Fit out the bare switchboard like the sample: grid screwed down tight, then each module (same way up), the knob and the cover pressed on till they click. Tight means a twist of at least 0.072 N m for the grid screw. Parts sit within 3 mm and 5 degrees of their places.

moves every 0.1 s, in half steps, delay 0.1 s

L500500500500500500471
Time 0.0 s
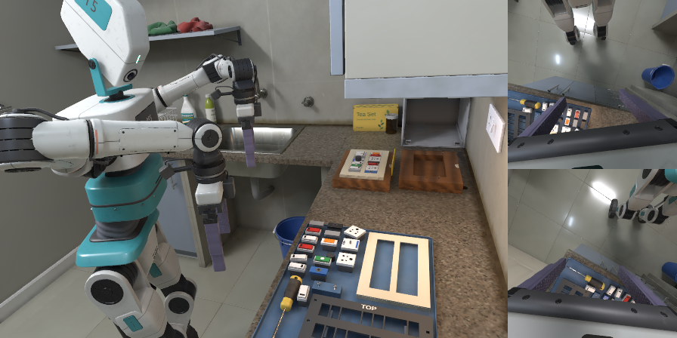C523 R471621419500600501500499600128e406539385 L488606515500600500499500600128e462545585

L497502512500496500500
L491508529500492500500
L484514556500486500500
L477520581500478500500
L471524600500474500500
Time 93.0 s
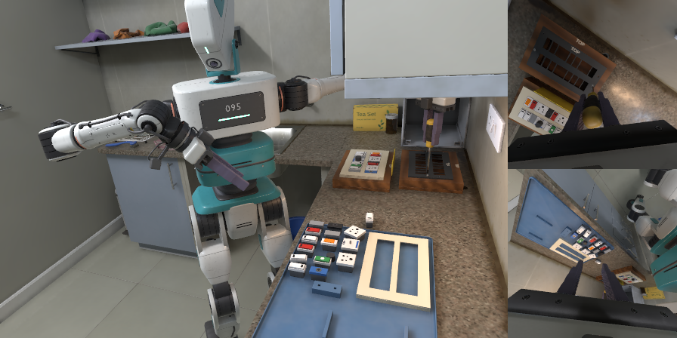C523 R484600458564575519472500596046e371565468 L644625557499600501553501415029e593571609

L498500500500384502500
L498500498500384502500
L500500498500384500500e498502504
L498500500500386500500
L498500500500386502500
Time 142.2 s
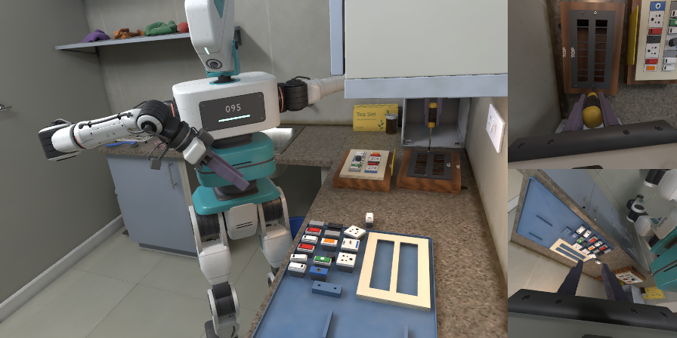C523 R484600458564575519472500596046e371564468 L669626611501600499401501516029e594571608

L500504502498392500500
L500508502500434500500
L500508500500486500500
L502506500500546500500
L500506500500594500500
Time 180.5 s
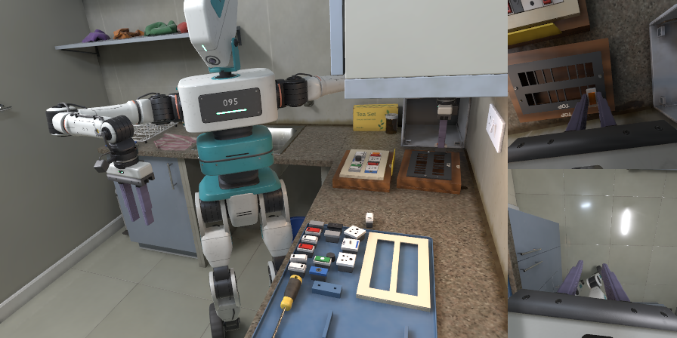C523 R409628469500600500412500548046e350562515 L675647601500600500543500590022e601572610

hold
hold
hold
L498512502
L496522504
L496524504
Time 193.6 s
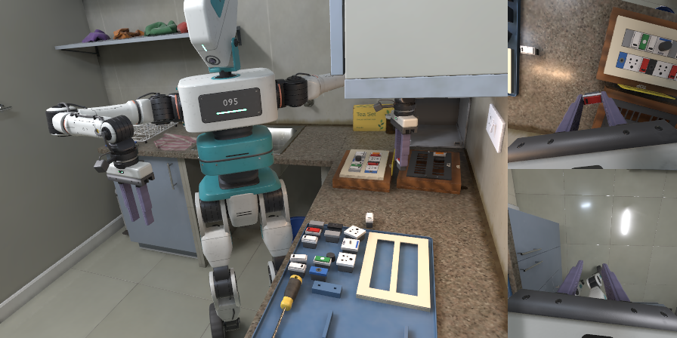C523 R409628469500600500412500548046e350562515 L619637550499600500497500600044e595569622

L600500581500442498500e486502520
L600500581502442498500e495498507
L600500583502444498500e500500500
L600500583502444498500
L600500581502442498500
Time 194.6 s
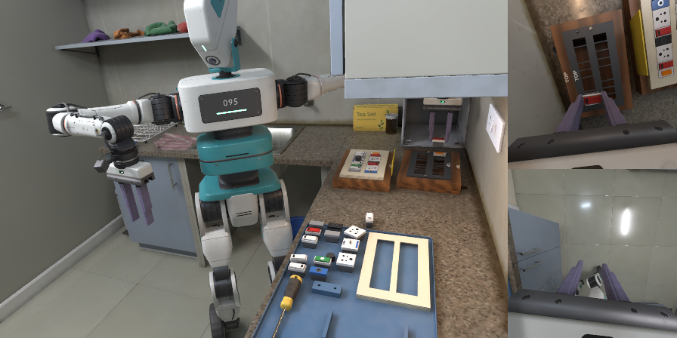C523 R409628469500600500412500548046e350562515 L670640595499600499411499546044e599570616

L504538500
L500520498
hold
hold
hold
L500500500
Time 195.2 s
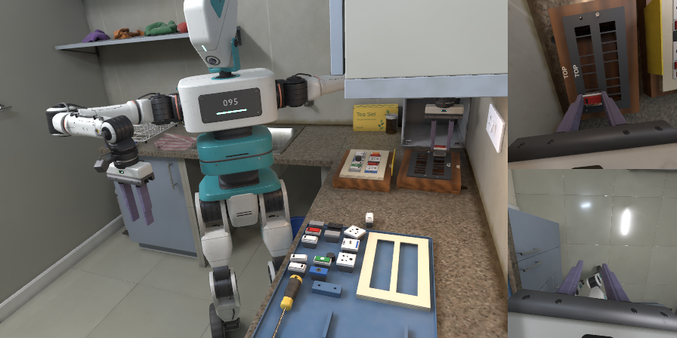C523 R409628469500600500412500548046e350562515 L672647596500600500410500543044e600572614

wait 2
L500514500
L500526500
L500526500
L500520500
hold
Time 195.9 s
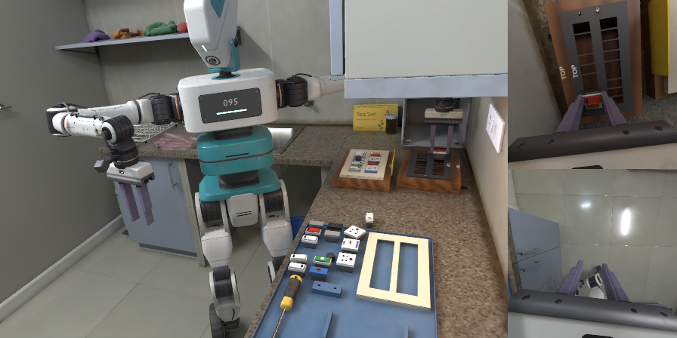C523 R409628469500600500412500548046e350562515 L672652596500600500410500543044e600573613

L500504498
hold
hold
L500510498
L500520500
L500528500
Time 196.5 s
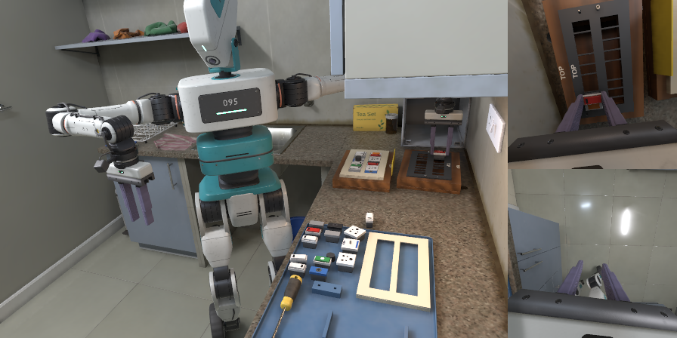C523 R409628469500600500412500548046e350562515 L672654596500600500410500543044e600574613

L500530498500500500500
L500532498
L500538500
L500530500
L500528500
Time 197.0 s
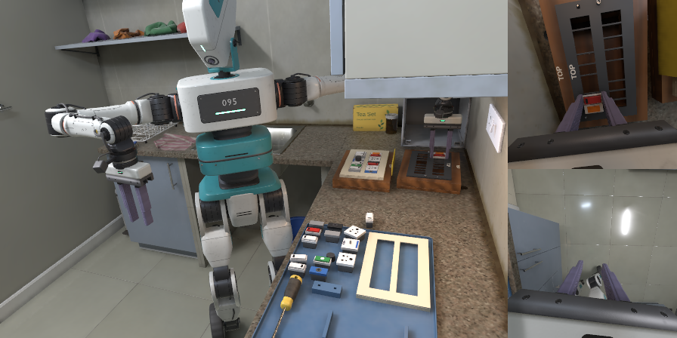C523 R409628469501600500412500548046e350562515 L672657596501600500410501543044e601575612

L500516500
L500502500
L500500498
hold
hold
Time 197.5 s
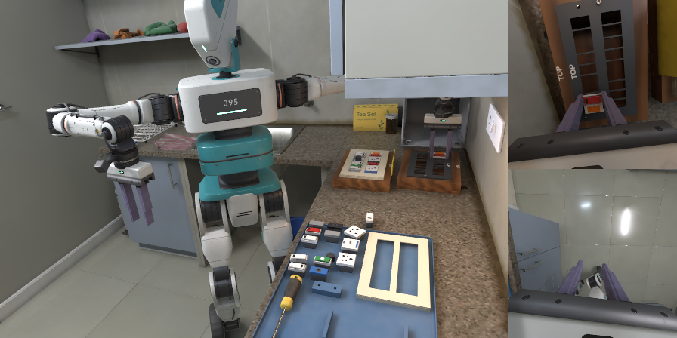C523 R409628469500600500412500548046e350562515 L672657596501600500410500543044e600574613

hold
L500500498500500500510
L500500498500500500505
hold
hold
hold
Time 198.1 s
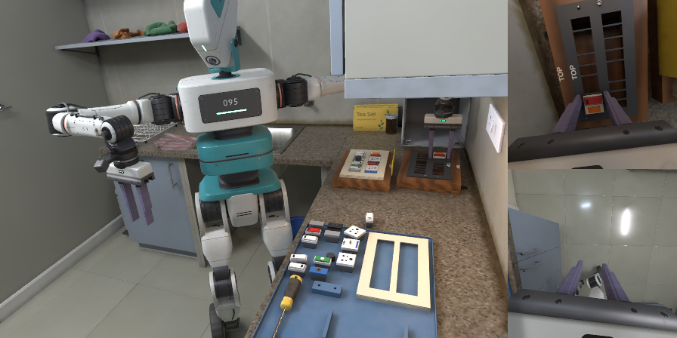C523 R409628469500600500412500548046e350562515 L672657595501600500410501543054e600574613

L500500502
L500488502
L500470500
L494450497500502502500
L485432490500504502500
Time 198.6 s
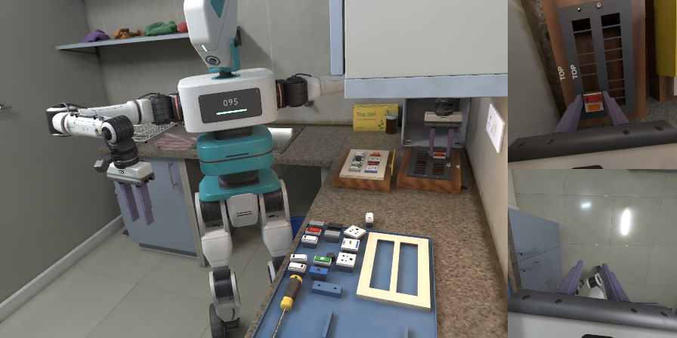C523 R409628469500600500412500548046e350562515 L672654595501600500410500543049e600573613

L465442474500512500482
L436470449500522500500e472496550
L415490431500530500500
L406498420498532500500
L400500419498534502500
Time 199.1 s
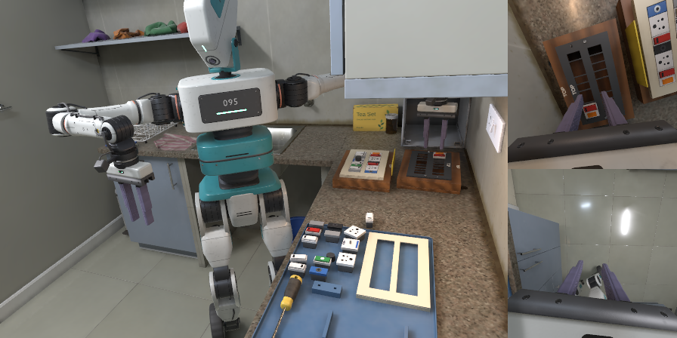C523 R409628469500600500412500548046e350562515 L659642585501600501418501557034e594570623

L396502418500536504500
L396502418500534504500
L398502417498534502500e504504496
L398502417498536502500e511508487
L398502417498536504500e521506469
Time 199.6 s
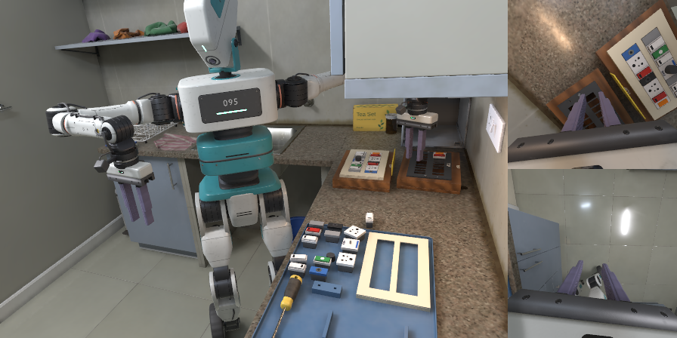C523 R409628469500600500412500548046e350562515 L631642562501600500441501581031e592569626

L398502417500534504500e527502457
L398502417500534502500e530504450
L400500417498534502500e533508438
L400498419498534502500
L400500419500534502500
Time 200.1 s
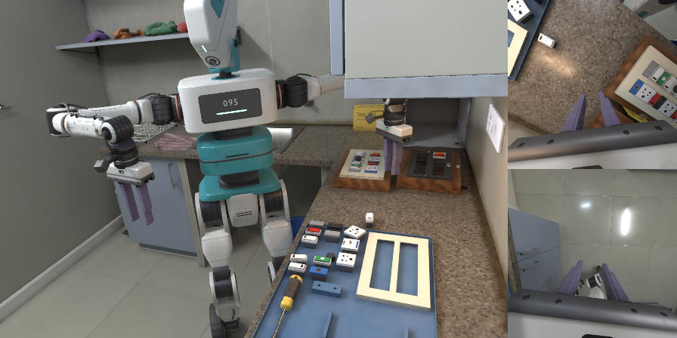C523 R409628469500600500412500548046e350562515 L603642539501600500471500596031e600570614

L400502419500534502500
L400502419498536502500
L400500419498536502500
L402498419498534500500
L402500419498534500500
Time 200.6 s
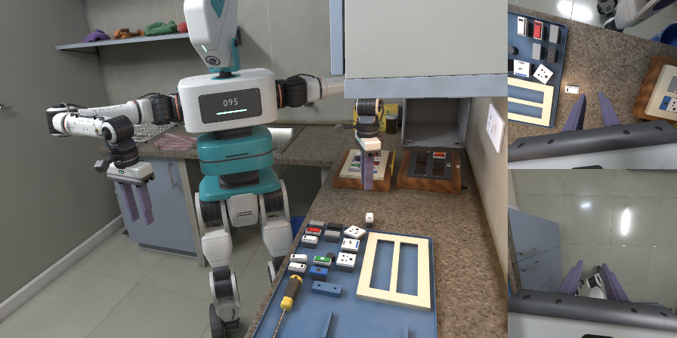C523 R409628469500600500412500548046e350562515 L575642516500600500505500600031e607572584

L402502421500534502500e481504371
L407504424500532502500
L422512435498526500500
L453536463498516500500
L480550484498508502500
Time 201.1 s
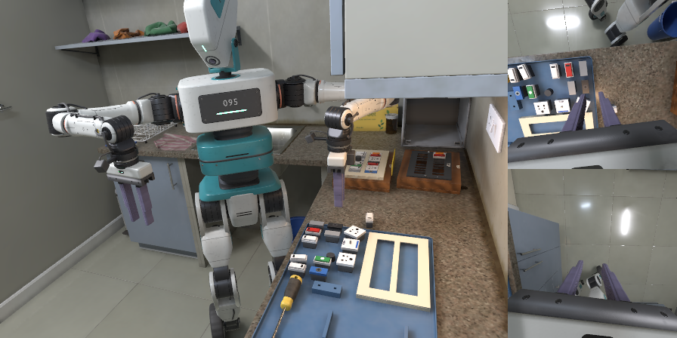C523 R409628469500600500412500548046e350562515 L550644495501600501534499594031e601575550

L496546496
L500534500
hold
L500504500
hold
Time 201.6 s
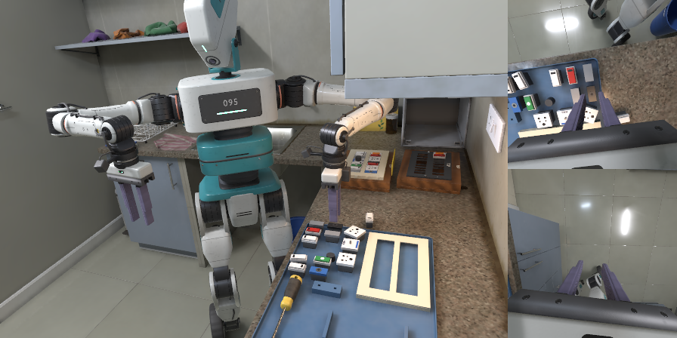C523 R409628469500600500412500548046e350562515 L547654493500600500538500593031e599579547

hold
hold
L500516500
L500532498
L500534496
L498528498
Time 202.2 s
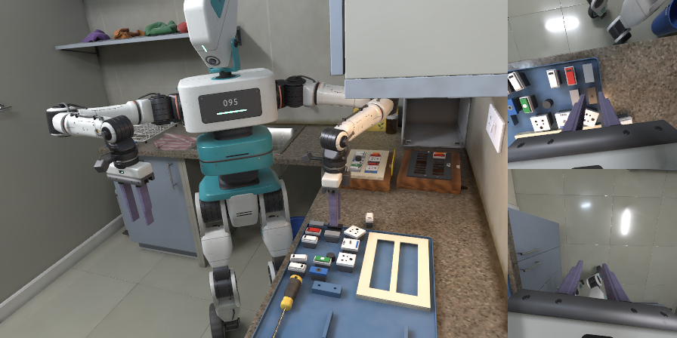C523 R409628469500600500412500548046e350562515 L547658493500600500538500593031e599580547

L500518500
L500510500
L500504500
hold
L500500500500500498469
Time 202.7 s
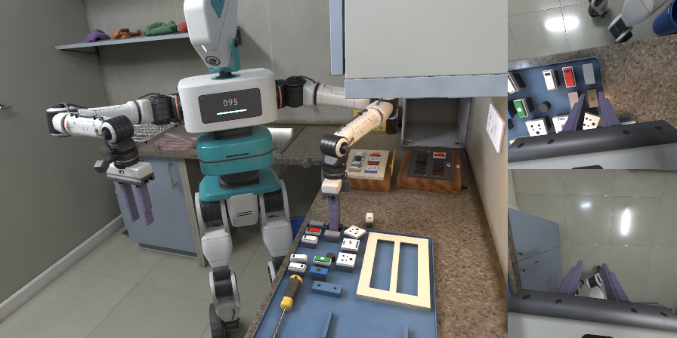C523 R409628469500600500412500548046e350562515 L547662493500600500538500593031e599582546

hold
L500500500500500500500
hold
hold
hold
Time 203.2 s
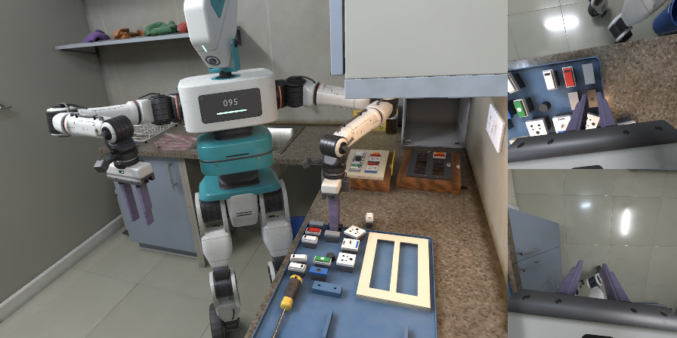C523 R409628469500600500412500548046e350562515 L547662493500600500538500593022e599582546

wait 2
L500480500e502484500
L500458500
L500432500
L502414502
L516414512
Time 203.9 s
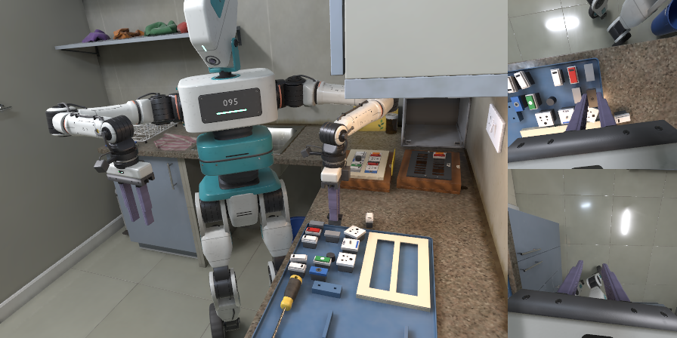C523 R409628469500600500412500548046e350562515 L547650493500600499538500593022e599578546

L535426526
L566456549
L588486566
L597498573500502500500
L599500575
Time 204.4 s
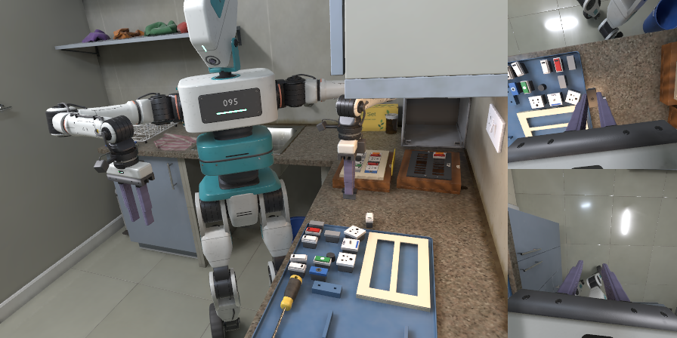C523 R409628469500600500412500548046e350562515 L564637505500600499538501593022e605573564

L599502575502502500500
L601502573
L601500573502502498500
L601500575e479500595
L599500573e476504587
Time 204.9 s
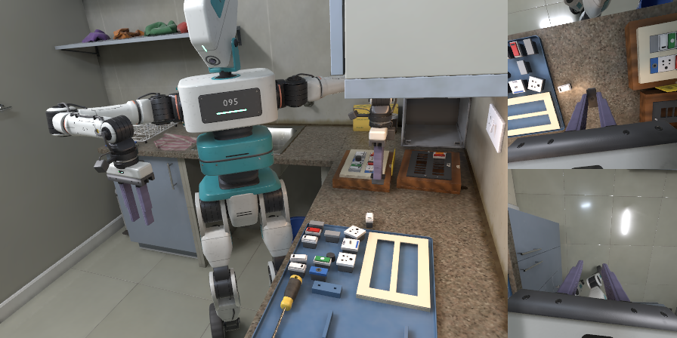C523 R409628469500600500412500548046e350562515 L592637526500600500540501592022e605571597

L599500573e474502572
L601500573502502498500e473498564
L601502575e474496553
L601500575500502498500e477498543
L601498573e483498528
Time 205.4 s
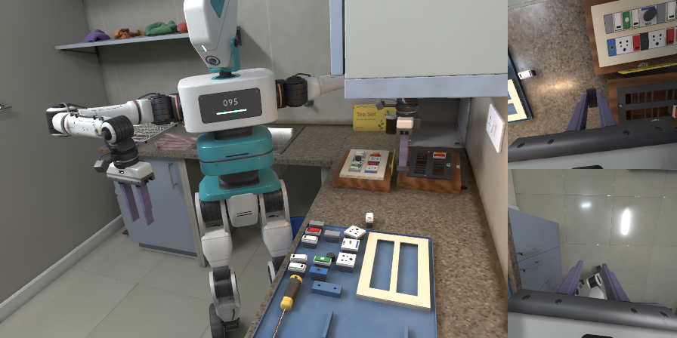C523 R409628469500600500412500548046e350562515 L619637547500600500541500591022e598571617

L601500573502502498500e490500517
L601500573502502498500e495502509
L601500573
L599500573502502498500
L599502571
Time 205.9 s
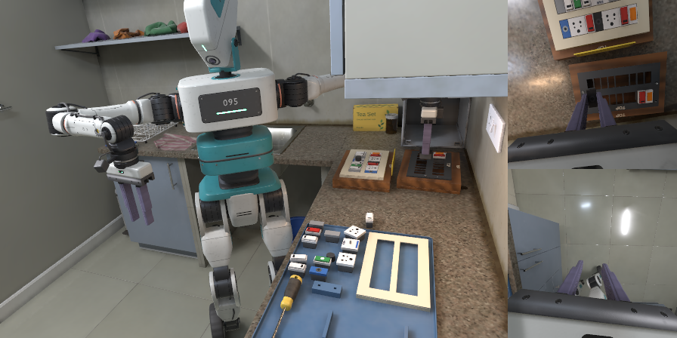C523 R409628469500600500412500548046e350562515 L647637568499600499542501591022e595571622

L592506564502502498500
L563524543
L533542520
L515544504
L504536500
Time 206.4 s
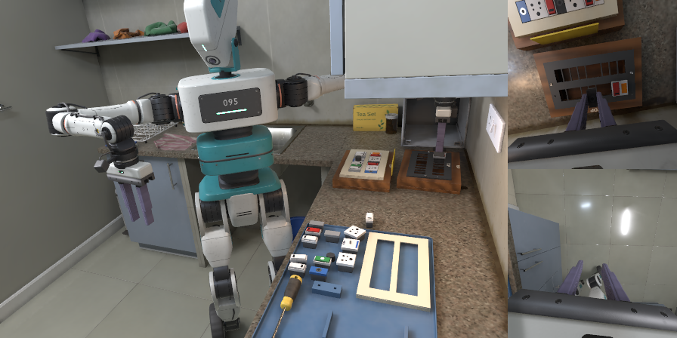C523 R409628469500600500412500548046e350562515 L664644581499600500543500590022e598571616

L500520498
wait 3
L500500500
hold
hold
L500512500
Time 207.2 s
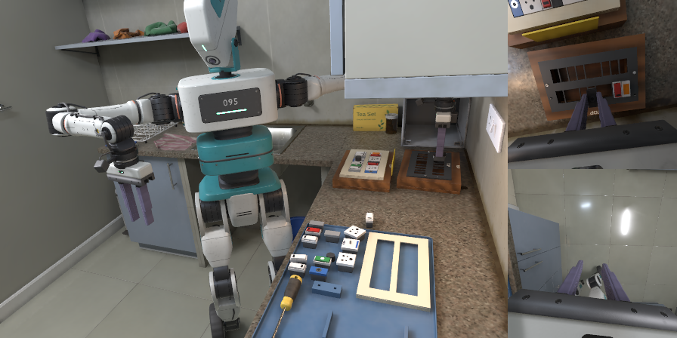C523 R409628469500600500412500548046e350562515 L665647581500600500543500590022e599572616

L500524498498500500500
L500526498
L500520500
L500510500
L500504500
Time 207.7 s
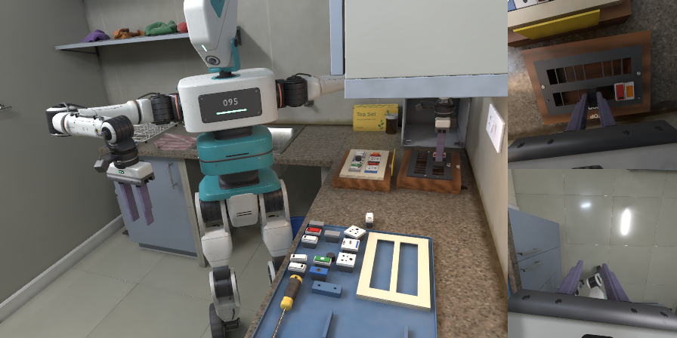C523 R409628469500600500412500548046e350562515 L665653580500600499543501590022e599573615

hold
hold
L500510500
L500520500
L500528500e502512496
L500532500
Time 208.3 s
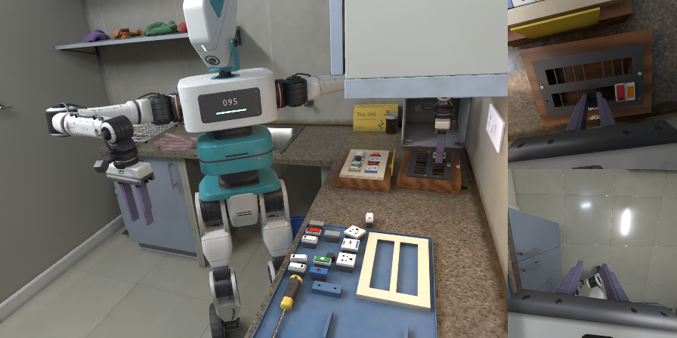C523 R409628469500600500412500548046e350562515 L665654580500600499543501590022e599573615

L500532500
L500540500
L500534500
L500528500
L500516500
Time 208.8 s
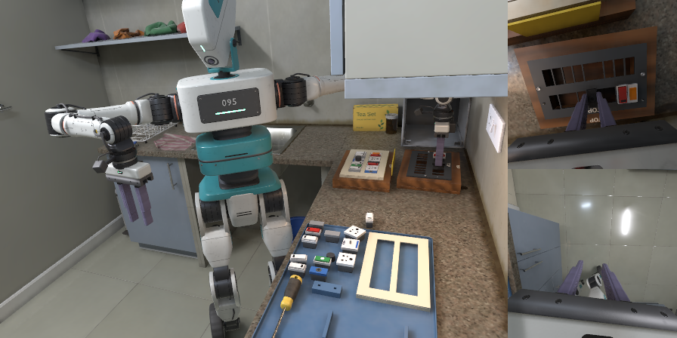C523 R408628469501600500412500548046e350562515 L665657580501600499543500590022e600574614

L500502500
L500500500
hold
hold
hold
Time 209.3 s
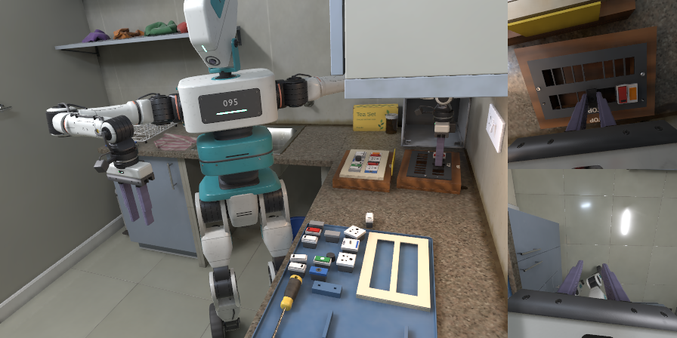C523 R409628469500600500412500548046e350562515 L665657580501600499543500590022e599574615

L500498498500500502510
L500498498500500502505
hold
hold
L498498500
L498482502
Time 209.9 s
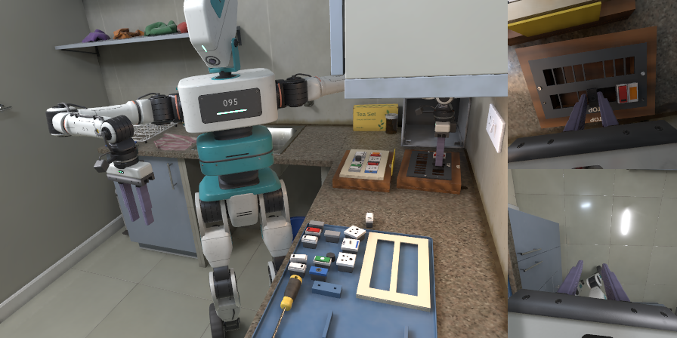C523 R409628469500600500412500548046e350562515 L665657580500600499543501590027e599574614

L498462502
L493442495500502500500
L482432482500504500527
L450454455500506500500
L423482430500508500500
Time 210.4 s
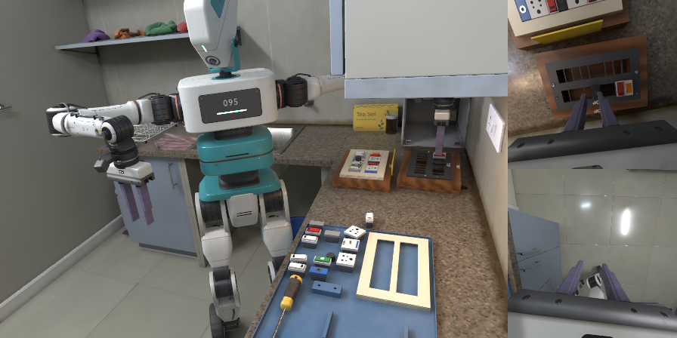C523 R409628469500600500412500548046e350562515 L661643577500600499545501589027e598572617

L410496418500510502500e495504511
L407500414500510502500e502506498
L407500412500510502500e507504489
L405502412500510502500
L403502413500510502500
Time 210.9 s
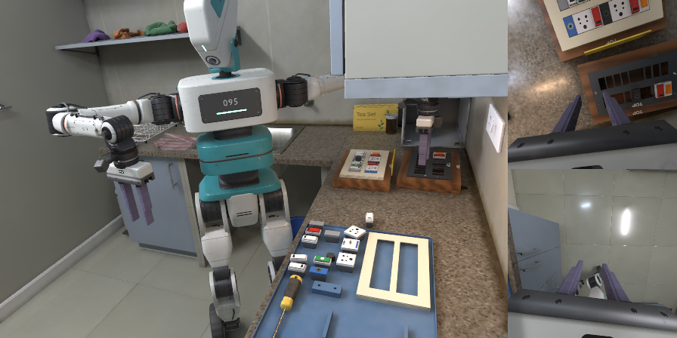C523 R409628469500600500412500548046e350562515 L637642554501600500553500585054e597571619

L405500412498510502500
L405500412498510502500
L405502414500512502500
L407502414500512502500
L407500414498510502500
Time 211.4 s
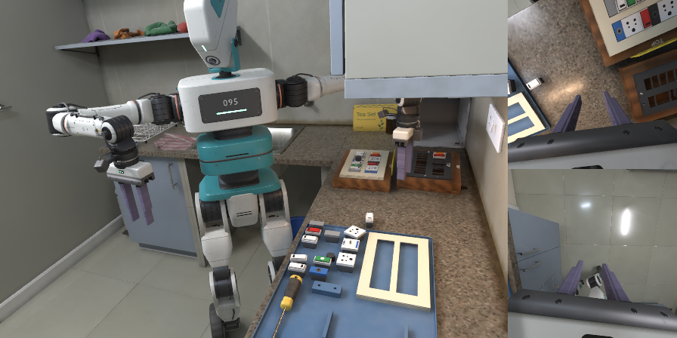C523 R409628469500600500412500548046e350562515 L608642527501600500562499578054e604571602

L407500414498510502500
L407500414500510500500
L407500414500510500500
L407500414498510502500e500504393
L410500416498510502500e491500390
